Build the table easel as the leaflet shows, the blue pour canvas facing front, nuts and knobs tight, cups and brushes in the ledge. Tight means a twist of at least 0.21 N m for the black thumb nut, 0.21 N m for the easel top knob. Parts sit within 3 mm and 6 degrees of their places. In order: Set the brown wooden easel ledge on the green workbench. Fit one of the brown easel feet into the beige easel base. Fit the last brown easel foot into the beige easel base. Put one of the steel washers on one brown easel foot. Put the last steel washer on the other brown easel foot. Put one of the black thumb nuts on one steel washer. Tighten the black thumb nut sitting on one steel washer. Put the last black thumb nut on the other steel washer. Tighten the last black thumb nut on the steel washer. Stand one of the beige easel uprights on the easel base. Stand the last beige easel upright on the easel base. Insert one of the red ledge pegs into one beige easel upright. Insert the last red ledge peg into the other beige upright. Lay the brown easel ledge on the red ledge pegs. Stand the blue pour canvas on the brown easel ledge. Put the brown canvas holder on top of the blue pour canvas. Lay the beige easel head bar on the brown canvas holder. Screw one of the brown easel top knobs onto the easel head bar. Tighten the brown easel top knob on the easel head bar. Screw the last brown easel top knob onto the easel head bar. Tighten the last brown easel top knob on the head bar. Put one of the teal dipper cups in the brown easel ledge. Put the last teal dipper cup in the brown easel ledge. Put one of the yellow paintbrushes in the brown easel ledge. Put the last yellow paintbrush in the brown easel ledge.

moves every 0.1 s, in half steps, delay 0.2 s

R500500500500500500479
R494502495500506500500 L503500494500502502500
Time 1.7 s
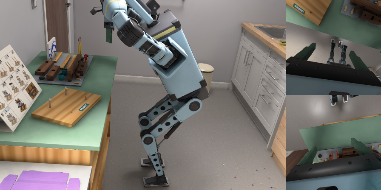C527 R458643730500600500508500400110e475602805 L463613638500600500493500600110e494586574

R483506488500514500461 L509502487501506506500
R472510479500524500500 L519506472503512512500
R462514472500532500469 L526508454504518518500
R457516468500538500500 L533508445506522523500
R455516468500540500473 L536508443506524525500
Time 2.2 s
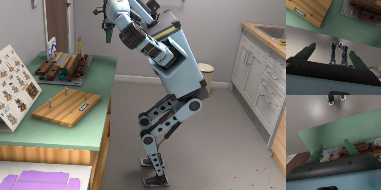C527 R454644727500600500495500400062e473602802 L466614634494600501499499600110e497587570

R455516470500538502500e479492466 L538508443504526524500
R457516470500538502500 L538508443504524524500e566558442
R455516470500538502500 L538508443506524525500
R455516468500538500500 L536508443506524523500
R457516470500538500500 L535506445506524523500
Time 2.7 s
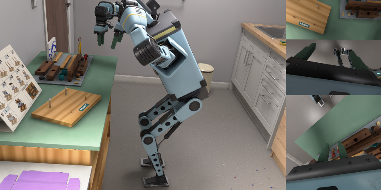C527 R442649718500600500460500408028e467601793 L476616619471595509522497597110e514600553

R457516470500538502500 L535506447504524522500
R455516470500538502500 L530506457502520520500
R455516468500538500500 L523504468503514514500
R455516470500538500500 L512502483
R455516470500540502500e484498454 L503500494500502502500
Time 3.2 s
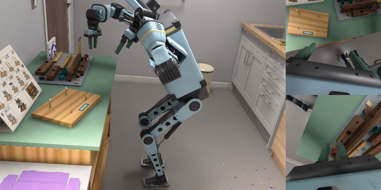C527 R430653709500600500430500428028e461602782 L485618606456587520542500591110e539616543

R455516470500540502500
R455516468500538502500 L500500500
R455516470500538502500
R455516470500538502500
R455516470498538500500
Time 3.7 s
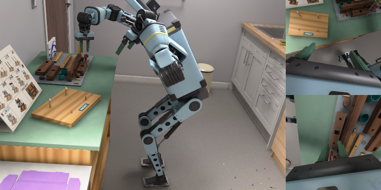C527 R418658700500600501409500458028e457603770 L486618604454586521544501590110e543619543

R455516468498538500500
R457520470500536502500
R462524474502532502500
R475528484500522502500
R489530491500510502500
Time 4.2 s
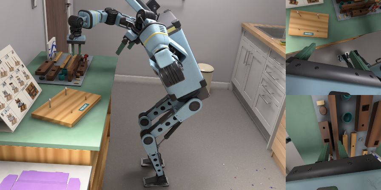C527 R407662692500600500400500491028e453607756 L486618604455587521543501590110e543619543

R496522498
R500510500
hold
hold
R502510498
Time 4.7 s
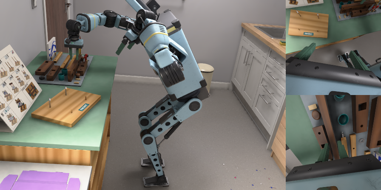C527 R405668690500600500400500499028e453610751 L486618604455586521544501590110e543619543

R504520496498498498500
R504530496
R502532498
R502534500
R500532500
R500528500
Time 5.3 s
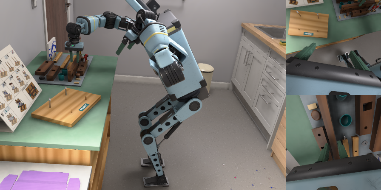C527 R405673689501600500400501498028e452613752 L486618604455587521544501590110e543619543

R500522500
R500512500
hold
hold
R500500500500500500472
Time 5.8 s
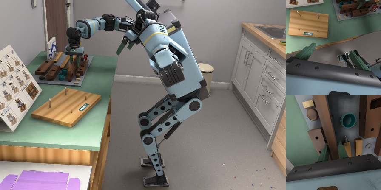C527 R405680689501600500400501498028e451616752 L486618604455587521544501590110e543619543

hold
hold
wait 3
R500490500
R500476500
R500458500e506472501
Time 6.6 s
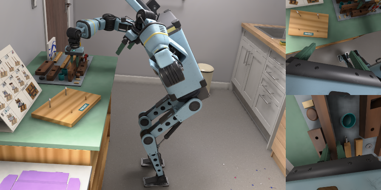C527 R405680689501600500400501498020e451616752 L486618604455587521544501590110e543619543

R504446500
R514432499
R528426501
R550430503
R572446505
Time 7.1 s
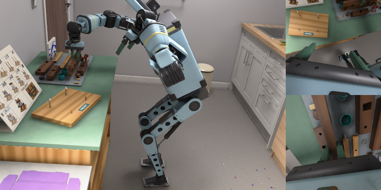C527 R407669689501600500400501498020e453610752 L486618604455587521544501590110e543619543

R590470507
R596498505e514478546
R586532504e508494537
R570560505e501510526
R546572504
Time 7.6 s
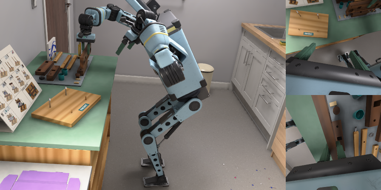C527 R426658691500600500400500498020e456601763 L486618605455586521544501590110e543619543

R526568502
R512550499
R504532498
R502516500
hold
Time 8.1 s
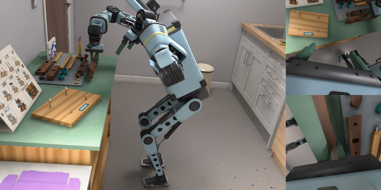C527 R437674692501600500400501498020e455606767 L486618604455587521544501590110e543619543

hold
hold
R498506500
R498516500500502500500
R498522500
R498522500
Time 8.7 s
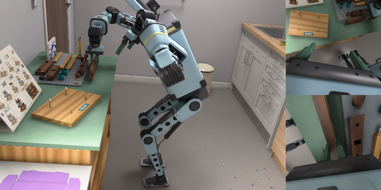C527 R437676692501600500400501498020e455607767 L486618604455586521544501590110e543619543

R500518500
R500512500
hold
hold
R500502500500500500512
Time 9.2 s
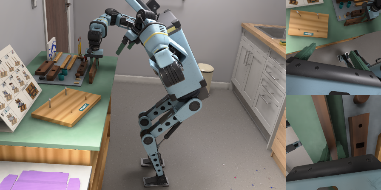C527 R437682692501600500400501499020e454610767 L486618604455587521544501590110e543619543

hold
hold
hold
hold
hold
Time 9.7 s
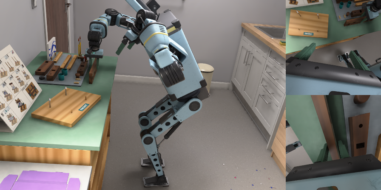C527 R437682692501600500400501499032e454610767 L486618604455587521544501590110e543619543

R500488500
R500472500
R500450502
R499436508
R499436532e517464530
R496446560
R497458578
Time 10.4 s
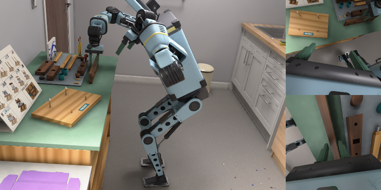C527 R437673693500600500400500499032e455606768 L486618604455586521544501590110e543619543

R497466578
R496476558
R499486536
R498494516
hold
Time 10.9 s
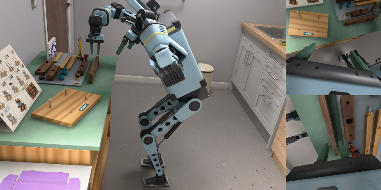C527 R435662710500600499400500499032e462602784 L486618605455586521544501590110e543619543

R500500500
hold
hold
B501503504
B503507511
B505513520
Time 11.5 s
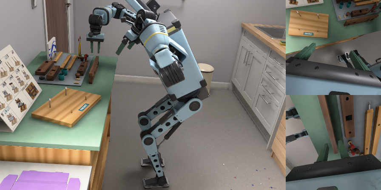C527 R435661712500600500400500499032e462602785 L486618604455587521544501590110e543619543

B507518528
B508523536
B510527542
B511530547
B512533552
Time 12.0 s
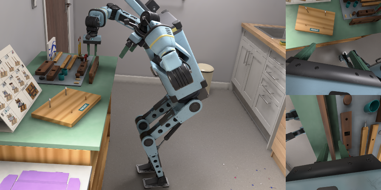C527 R431661695501600500400500490032e453602770 L491618591453587517536501593110e553619535

B512536556
B512537558
B513538559
B513538558
B513537557
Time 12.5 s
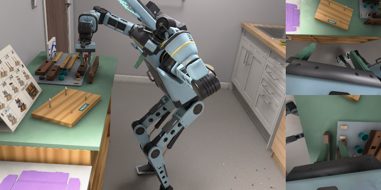C527 R429661651501600500404501471032e435602729 L508618561450587508517501599110e580619518

B512535555
B511533552
B510530547
B509526541
B508521533
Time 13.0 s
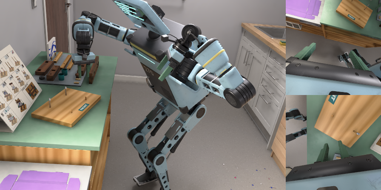C527 R436661605500600500412501452032e426602682 L532618534450586498496501600110e611619506

B507517526
B505512519
B502507511
hold
hold
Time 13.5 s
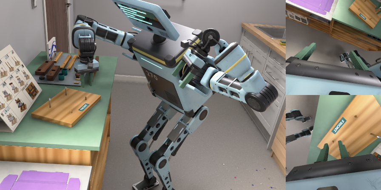C527 R444661580500600501419501442032e425602656 L548618520450586492484501599110e630619503

hold
hold
hold
hold
hold
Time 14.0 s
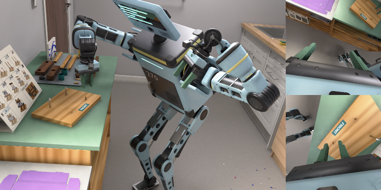C527 R445661579500600500419500441032e425602655 L549618520451587491484501599110e631619503

E499500
E484499
E456496
E422494
E394492
E380491
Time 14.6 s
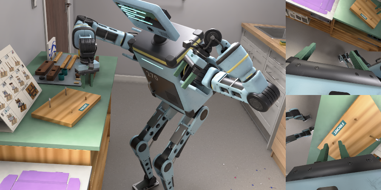C527 R445661579500600500419500441032e425602654 L549618520451586491484501599110e631619503

E384491
E406492
E442495
hold
hold
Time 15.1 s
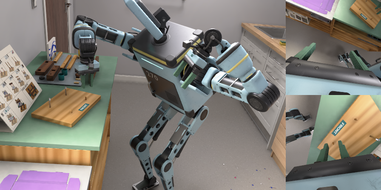C527 R445661579500600500419500441032e425602654 L549618520451586491484501599110e631619503

hold
hold
hold
hold
R492502510500502500505
R483504524500504500510
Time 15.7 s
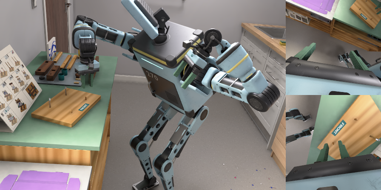C527 R445661579500600500419500441032e425602654 L549618520451586491484501599110e631619503

R467506547500508500500
R453508565500512500505
R444510579500516500500
R440510585500516500505e500514590
R436510587500516500500e506514594
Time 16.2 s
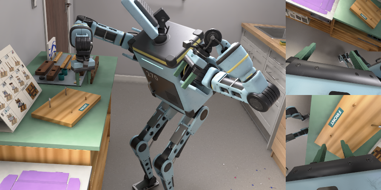C527 R436662590500600500415500447047e423604665 L549618520451586491484501599110e631619503

R436510587500516500500
R438512587502516500500
R438512587502516500500
R436512587500518500500
R436512587500518500500e523520570
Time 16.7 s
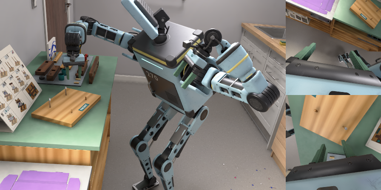C527 R419665613500600500408500461052e425609689 L549618520451586491484501599110e631619503

R436512587502516500500
R436510587500516500500
R436512587500516500500
R438512587502516500500
R438510585502518502500
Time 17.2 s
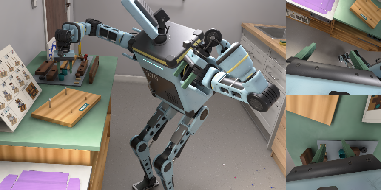C527 R401668636501600499403501476052e430616707 L549618520451586491484501599110e631619503

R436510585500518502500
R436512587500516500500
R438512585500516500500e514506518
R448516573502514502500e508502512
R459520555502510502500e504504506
